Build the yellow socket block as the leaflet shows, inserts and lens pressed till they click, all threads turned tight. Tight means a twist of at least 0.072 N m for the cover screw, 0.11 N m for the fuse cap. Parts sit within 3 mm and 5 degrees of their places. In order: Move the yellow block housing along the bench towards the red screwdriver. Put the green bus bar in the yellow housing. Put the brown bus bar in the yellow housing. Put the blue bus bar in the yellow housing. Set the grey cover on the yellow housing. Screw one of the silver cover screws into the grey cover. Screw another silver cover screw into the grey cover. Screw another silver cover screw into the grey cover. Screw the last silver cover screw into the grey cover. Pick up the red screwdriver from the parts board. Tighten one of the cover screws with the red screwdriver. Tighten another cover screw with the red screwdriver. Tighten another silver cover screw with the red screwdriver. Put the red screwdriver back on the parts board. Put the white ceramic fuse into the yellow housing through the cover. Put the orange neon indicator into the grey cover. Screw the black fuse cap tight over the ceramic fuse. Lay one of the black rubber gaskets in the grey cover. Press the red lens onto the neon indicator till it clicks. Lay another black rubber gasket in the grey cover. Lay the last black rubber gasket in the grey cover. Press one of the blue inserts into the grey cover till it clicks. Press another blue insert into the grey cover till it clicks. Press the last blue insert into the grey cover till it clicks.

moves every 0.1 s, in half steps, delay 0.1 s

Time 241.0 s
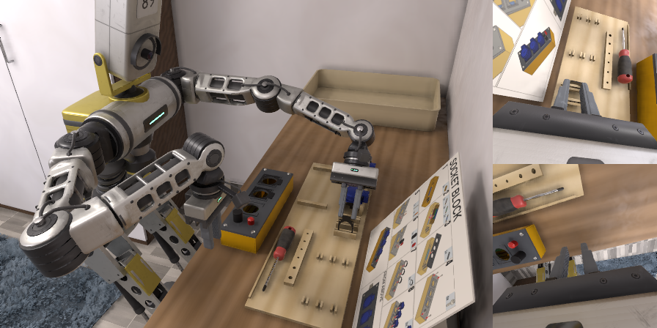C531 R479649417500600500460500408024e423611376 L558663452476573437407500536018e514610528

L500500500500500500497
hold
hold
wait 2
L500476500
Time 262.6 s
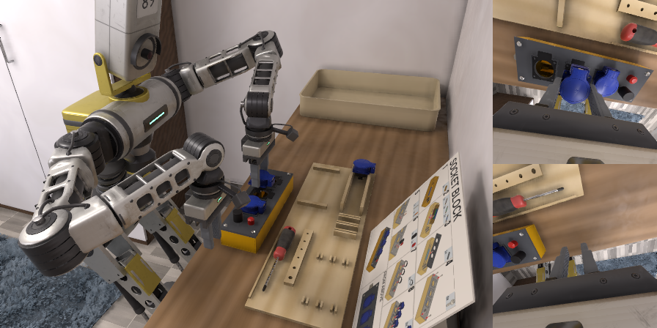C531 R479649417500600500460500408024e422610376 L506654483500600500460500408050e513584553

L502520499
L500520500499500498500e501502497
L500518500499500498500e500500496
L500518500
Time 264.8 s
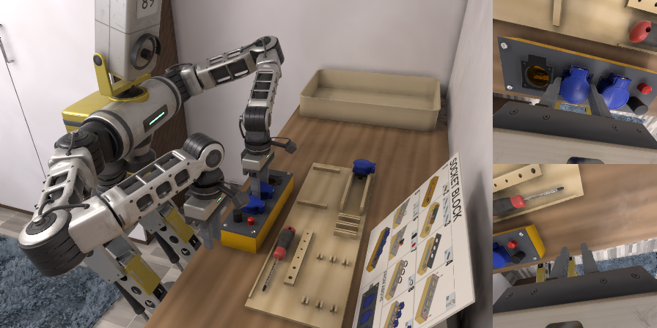C531 R479649417500600500460500408024e422610376 L506664483502600499461500408050e515588552

hold
hold
L500498500
L500500500500500500510
L500502500500500500508
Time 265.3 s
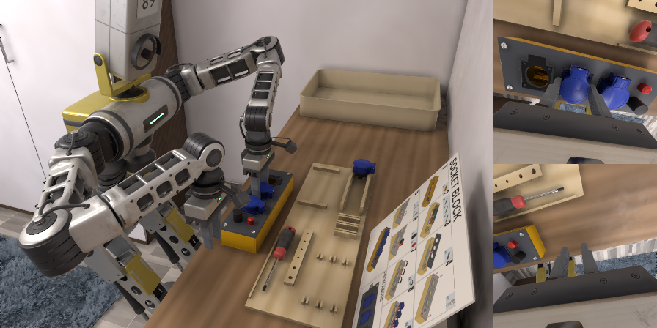C531 R479649417500600500460500408024e422610376 L506664483502600499460500408050e515588552

L500498500
L498478501
L504456502
L533456515e492482526
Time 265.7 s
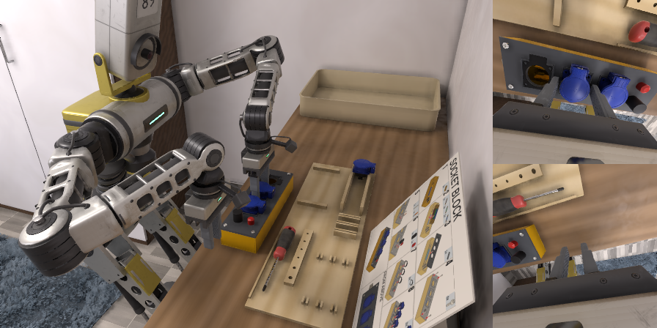C531 R479649417500600500460500408024e422610376 L506662483502600499461500408060e514587553

L564468528501498502503e495492538
L588484540e500506542
L600496544e502516541
L604502546e502520534
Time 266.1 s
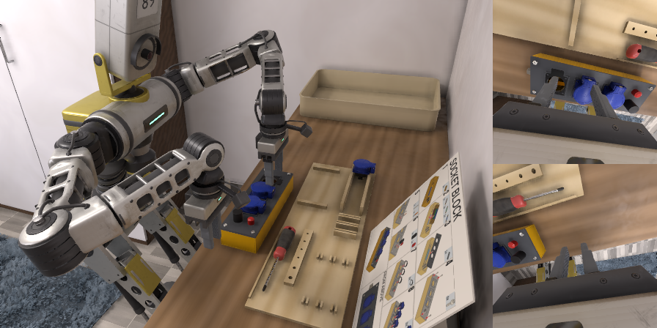C531 R479649417500600500460500408024e422610376 L518654489501600499461500408063e514586560

L605502545500498500500e503520524
L605500545e504518514
L604500546e505516504
L604500546500498500500
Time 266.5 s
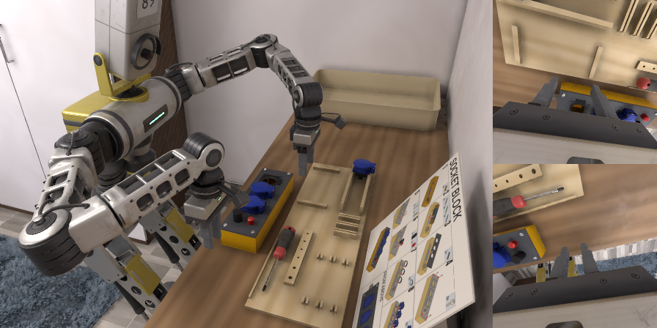C531 R479649417500600500460500408024e422610376 L542655499501600499462499407063e514590565

L603502545
L604500544
L602500543502500499500
L586504536
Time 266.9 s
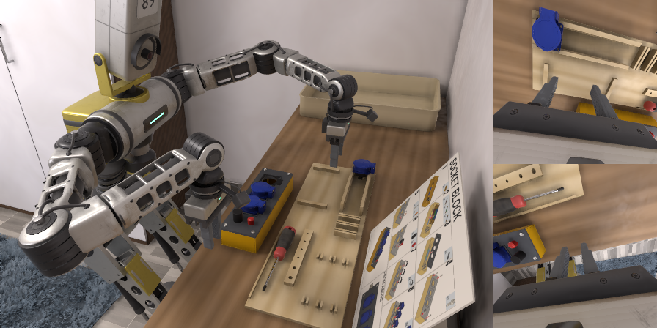C531 R479649417500600500460500408024e422610376 L565655509500600499463499407063e516595563

L572508529
L560510524502498499500
L536516513
L515520502
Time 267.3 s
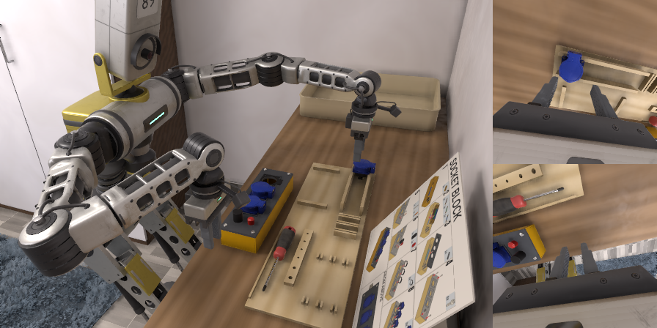C531 R479649417500600500460500408024e422610376 L581656516499600500464500407063e518601550

L508522498499502498500e503532493
L506520501e506542501
L503514505500498500500e502528503
hold
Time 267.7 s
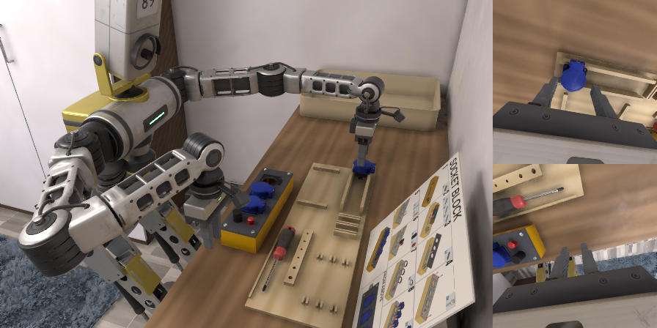C531 R479649417500600500460500408024e422610376 L583661517500600499463499407063e518608548

hold
hold
hold
hold
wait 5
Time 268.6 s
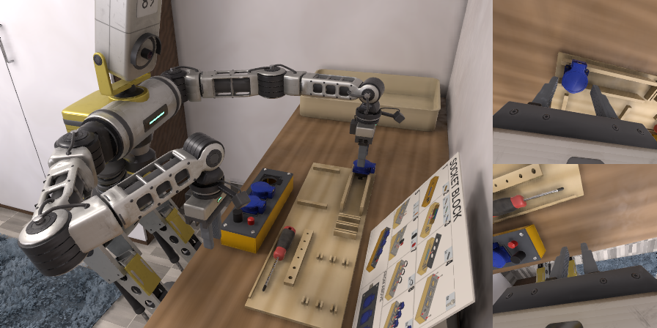C531 R479649417500600500460500408024e422610376 L584661517500600500464500407063e518609548

L502514499
L502530499502500499500
L502536499
L501530502
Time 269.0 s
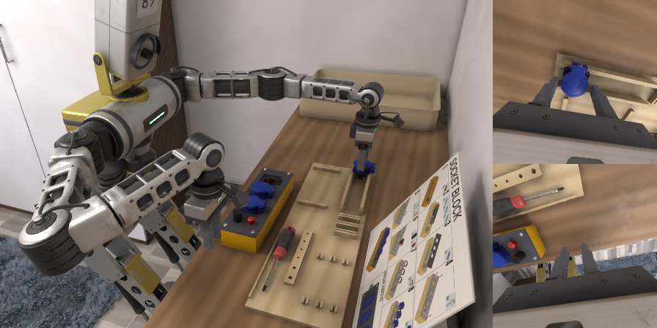C531 R479649417500600500460500408024e422610376 L584665517500600500464500407063e518610547

L501518502
hold
hold
L500500500500500500460
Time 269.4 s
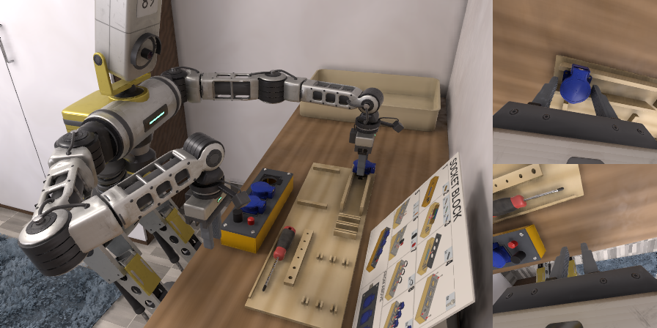C531 R479649417500600500460500408024e422610376 L584668517500600500464500407063e518612547

L500500500500500500460
L500500500500500500460
L500500500500500500490
L500500500500500500490
L500500500500500500490
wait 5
L502466499500496500500
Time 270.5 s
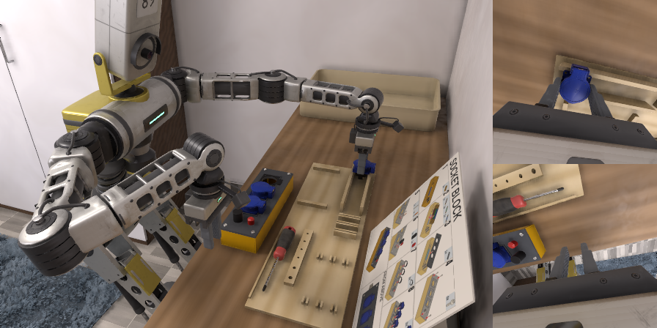C531 R479649417500600500460500408024e422610376 L584668517500600500464500407050e518612547

L501430497500492500500
L485412495
L469418491
L450446488
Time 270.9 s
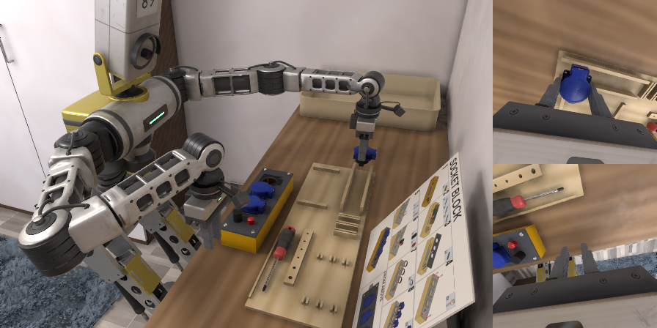C531 R479649417500600500460500408024e422610376 L582654516501600501467501406050e518606548

L433476483498502501500
L426492482
L410496480499502503500
L392500473499504503500
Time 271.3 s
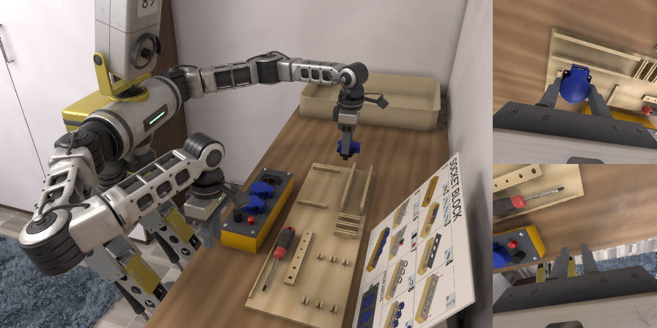C531 R479649417500600500460500408024e422610376 L567648513501600500466500406050e517603563

L381500470
L380500468501504502500
L380502468501504502500
L380502468498504501500
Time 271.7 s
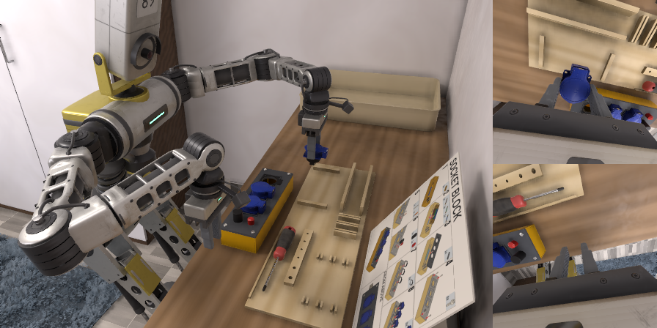C531 R479649417500600500460500408024e422610376 L542648506501600501463501407050e516604572

L381502470
L385506470499504503500e503494489
L417520476e504498483
L455536488
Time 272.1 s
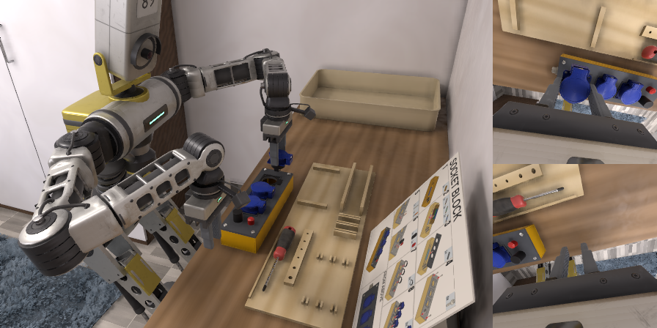C531 R479649417500600500460500408024e422610376 L517649500501600500461500408050e515603573

L482532494
hold
L499502498
hold
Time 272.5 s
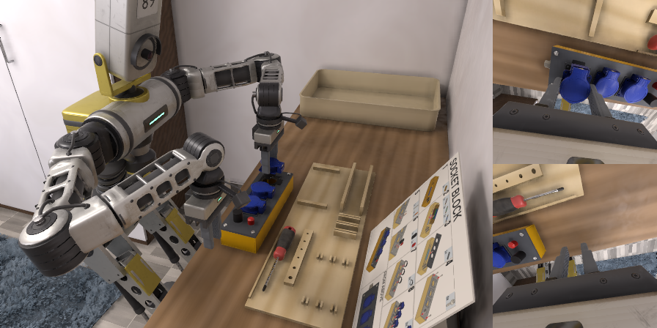C531 R479649417500600500460500408024e422610376 L513654499500600500461500408050e516605572

hold
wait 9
L497508499501500497500
L497518499500500496500
L497522499
